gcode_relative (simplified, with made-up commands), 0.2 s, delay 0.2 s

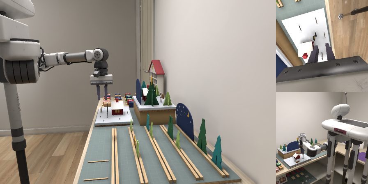R 518 234 130, 0 0 -100, -100 1 0, 24. Base. Camera 571 -772 334, 13 98 -17, 99 -14 -1

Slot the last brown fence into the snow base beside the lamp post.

G91 G1 X9.3 Y-48.7 Z-1.6
